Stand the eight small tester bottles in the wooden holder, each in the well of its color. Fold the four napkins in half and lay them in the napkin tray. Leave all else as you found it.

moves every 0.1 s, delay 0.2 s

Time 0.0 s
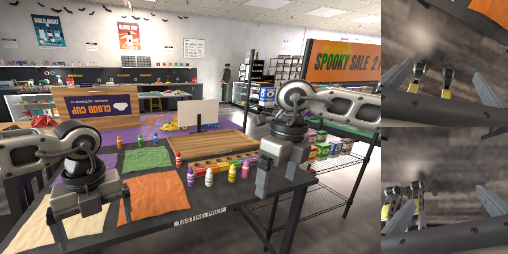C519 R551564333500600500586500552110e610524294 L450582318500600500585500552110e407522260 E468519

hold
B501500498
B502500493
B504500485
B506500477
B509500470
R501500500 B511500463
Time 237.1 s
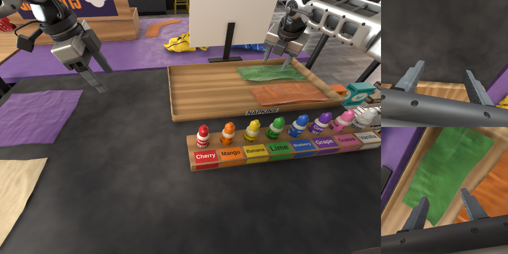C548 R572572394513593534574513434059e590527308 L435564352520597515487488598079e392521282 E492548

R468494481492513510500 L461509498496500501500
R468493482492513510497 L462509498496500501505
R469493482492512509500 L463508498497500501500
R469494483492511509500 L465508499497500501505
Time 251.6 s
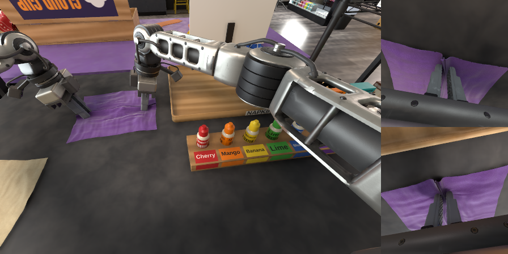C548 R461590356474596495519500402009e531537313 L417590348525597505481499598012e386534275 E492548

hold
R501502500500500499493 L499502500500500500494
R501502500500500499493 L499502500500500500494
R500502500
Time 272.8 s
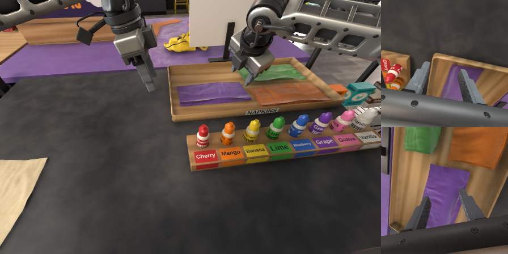C548 R539569369510589545559531426053e594525305 L471560342521598503487500599053e408518293 E492548

R490500508502486493505 L465506470499500501507
R490502509502485494500 L465506470
R489504509502485494506 L464507470499500500505
R489505509503485494500 L464507470
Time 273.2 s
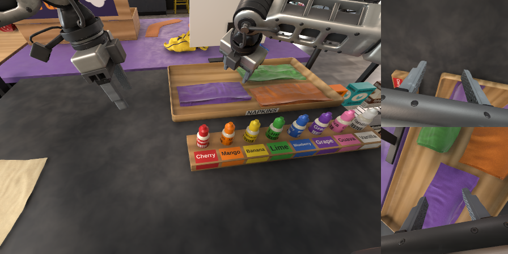C548 R535568373511586550575525439064e590524308 L456562330519598503487500599065e392521282 E492548

R488504509503485495506 L464506470500500501506
R488504509502485495500 L465506471
R489504509502485494505 L465506471499500501505
R489504509502485494500 L464506470
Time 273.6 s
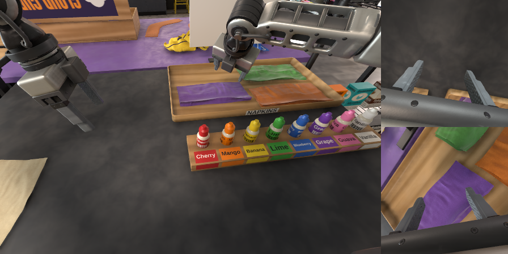C548 R530570377507584555589520459076e588525309 L441565317519598503487499599076e380524266 E492548

R489503508502485495506 L464506470499500500506
R489503508502486495500 L465506471500500500500
R490504508502487495504 L466506472500500501505
R491504507502487495500 L467506473
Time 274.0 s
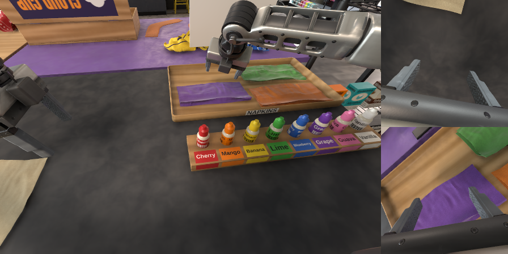C548 R525572380501582558597513479087e585525310 L426568305519598503487500599087e371526248 E492548

R491503506502488495504 L469506474499500501505
R491503506502489496500 L471505475
R491503507502489496504 L473506477500500500503
R493504506502490496500 L477509481500500500500
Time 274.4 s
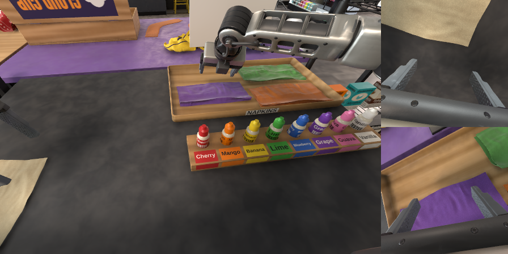C548 R521573383497580560600506497095e583526311 L412570294518598502487500599097e369528230 E492548

R494505504502491496500 L482512485
R495508504501493497500 L487515490
R496511503500495499500 L491517493
R497513502 L495518496
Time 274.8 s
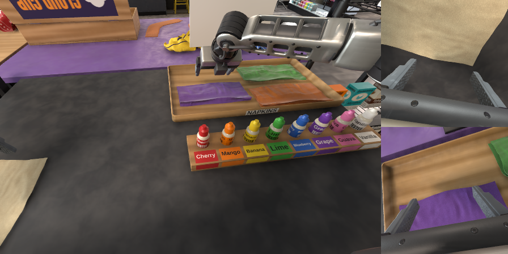C548 R519576385493579561599500511099e582527312 L404575287518598503487500599100e369528218 E492548

R499515501 L498519498
R500515501 L499519500
R500514501 L500518500
R500513500 L500515500
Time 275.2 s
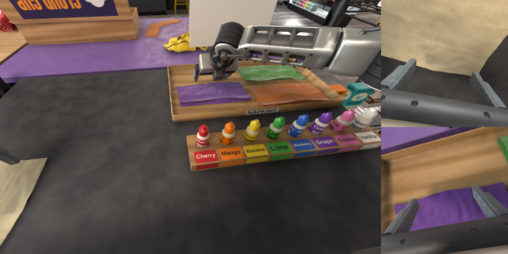C548 R518582386492579561599500513099e581530312 L403583286518598502487500599100e370529216 E492548

R500511500 L500513500
R500509500 L500511500
R500507500 L500509500
R500505500 L500506500
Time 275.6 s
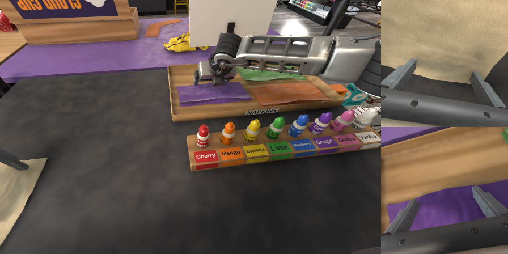C548 R518586386492579561599501513099e581532312 L403589286518598502487500599100e370529217 E492548

R500503500 L500504500
R500502500
hold
hold
R500502501500500500500 L501502501
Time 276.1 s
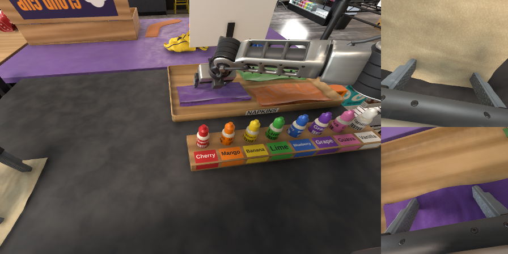C548 R518588386492579561599500513099e581532312 L403590286517598502487500599100e370529217 E492548

L502502502
R500502502 L505502503
L507502504
R499502503 L510502505
R499502504 L512502507
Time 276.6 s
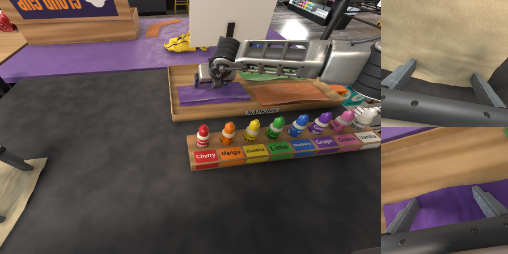C548 R518588387492579561599500513099e580532312 L404590287517599502487500599100e369529219 E492548

R499502505 L514502508
R500502505 L515502509
R500502505 L517502510
R499502506 L519502511
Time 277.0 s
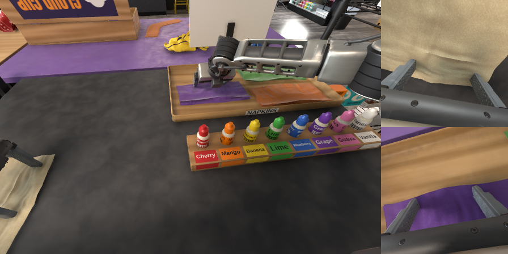C548 R518588389492579561599500513099e579533313 L409590290517599502487500599100e369530224 E492548

R499502507 L522502512
R499502507 L523502513e500500526
R499502507 L524502514e501499527
R499502508 L524502514e503499528
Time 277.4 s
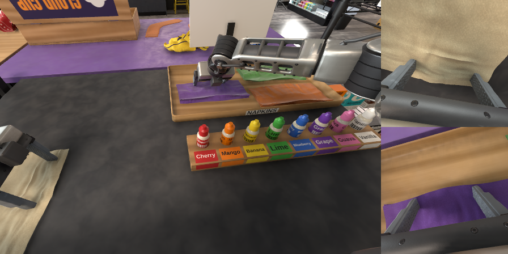C548 R517588391492579561599500513099e578533313 L417591294517599502487500599100e369531233 E492548

R499502509 L524502514
R499502511 L523502514
R498502510 L524502514
R498502511 L524502514
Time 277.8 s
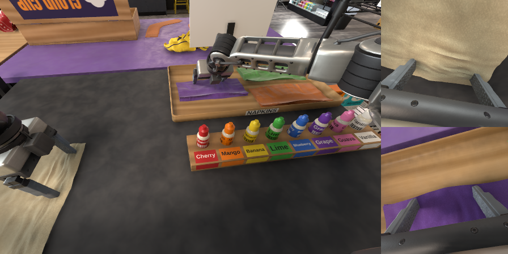C548 R517588394492579561599500513099e575533314 L426591300517599502487500599100e370531244 E492548

R499502512 L524502514
R499502512 L524502514
R498502512 L524502514
R498502513 L523502514
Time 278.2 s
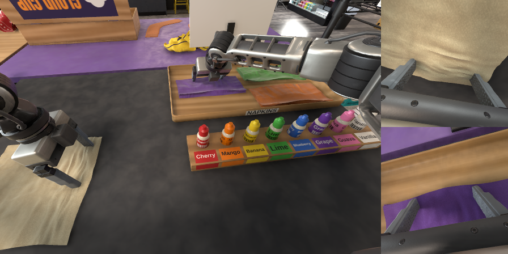C548 R516588399492579561599500513099e571534315 L435591305517599502487500599100e374531255 E492548

R498502513 L523502514
R498502512 L524502514
R499502511 L524502513
R499502510 L524502513500499500500
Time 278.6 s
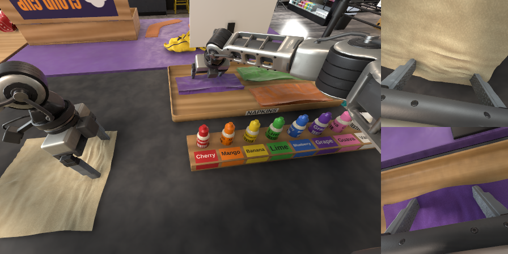C548 R516588404492579561599500513099e566534316 L444591311517599502487500599100e379532265 E492548

R499502510 L524502514
R498502510 L524502514e516499522
R499502509 L523502514e517498521
R499502508 L523502513
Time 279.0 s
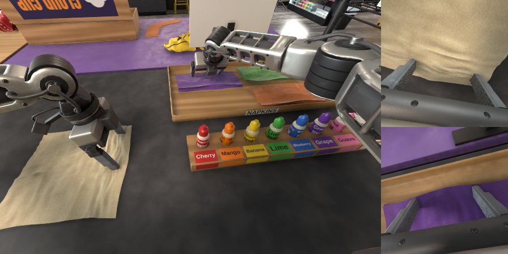C548 R515588408492579561599500513099e562535317 L454591316516599502486500599100e385532275 E492548

R499502507 L521502512
R498502506 L520502511
R499502505 L517502511
R499502505 L515502509
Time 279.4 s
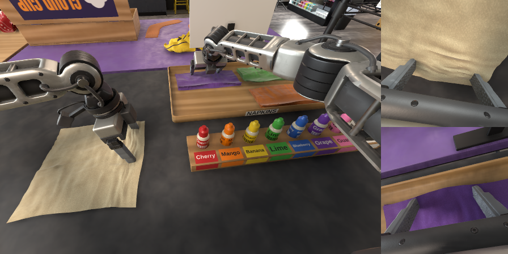C548 R515588411492579561599500513099e557536317 L463591321516599502486500599100e392532282 E492548

R500502504 L512502507
R500502503 L510502506
R500502502 L508502504
L506502503
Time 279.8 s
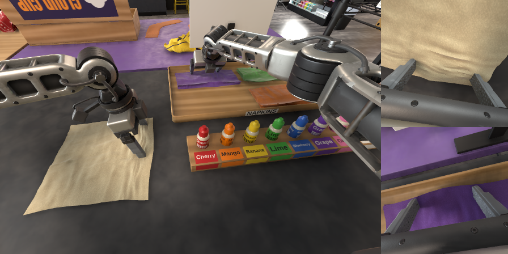C548 R514588412492579561599500513099e555536317 L467591324516599502486500599100e396533286 E492548

hold
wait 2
R500499500 L501501500
R500495499499501500500 L501500500
R500489497499502500500 L501497500
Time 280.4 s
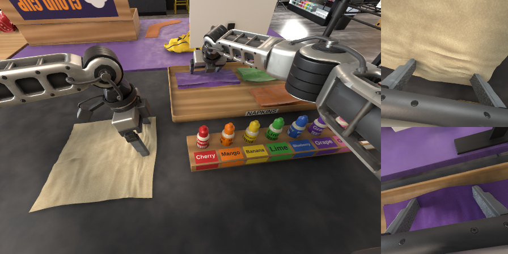C548 R514588413492579561599500513099e555536317 L468591325517599502486500599100e397533287 E492548

R499484495498503500500 L500495500
R500479494498505500500 L499492499
R498476491497506500500 L498490499500500499500
R496475486496508500500 L498488499
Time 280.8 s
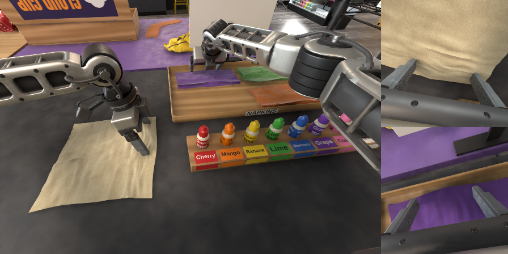C548 R514583411494580560600500509099e555532317 L468590324517599502486500599100e397532286 E492548

R493478481494510501495 L498487499
R489483475493512502500 L497487499
R485488470492514503497 L495487498500500499500
R482492467492515503500 L493487497
